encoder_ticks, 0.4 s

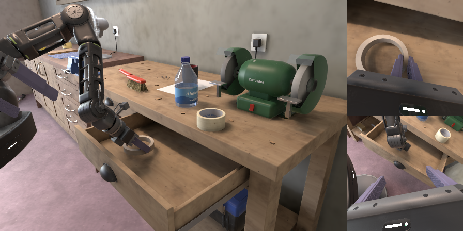R joints -17 -22 3 146 18 33 89, 350 -28 1066, 33 57 -75, 93 -6 36, 110. L joints 32 51 27 127 -130 67 -38, 505 292 765, 47 44 -76, 69 -72 0, 14. Torso joints 560. Camera 730 -489 1235, -13 91 -39, 99 12 -4
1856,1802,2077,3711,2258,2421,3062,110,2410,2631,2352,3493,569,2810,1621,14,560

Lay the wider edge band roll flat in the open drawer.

1856,1802,2076,3711,2258,2421,3061,110,2409,2646,2344,3486,559,2814,1628,0,560
